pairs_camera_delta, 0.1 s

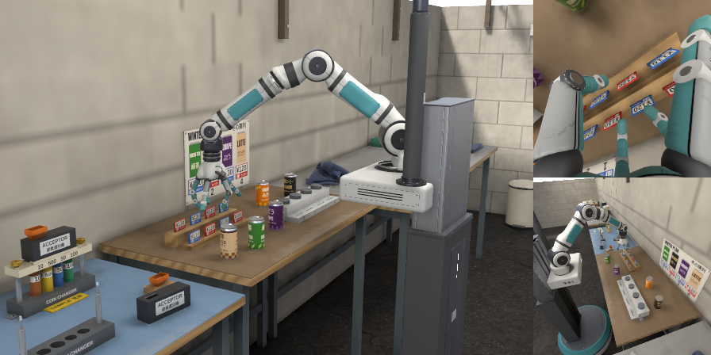R -184 88 2072, 0 98 22, -87 -10 48, 74, tips 0 -45 146, 112 -36 130, 27 37 147, -27 37 147, -112 -36 130. Base. Camera 656, 0 -98 -21

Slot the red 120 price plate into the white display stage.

position x=-9 y=+16 z=+1 rotation rx=+0.0 ry=-0.3 rz=+0.2 grip=-20 thumb thumb_x=+0 thumb_y=+11 thumb_z=+0 index index_x=+2 index_y=+0 index_z=-1 middle middle_x=-7 middle_y=-10 middle_z=+0 ring ring_x=+7 ring_y=-10 ring_z=+0 little little_x=-2 little_y=+0 little_z=-1
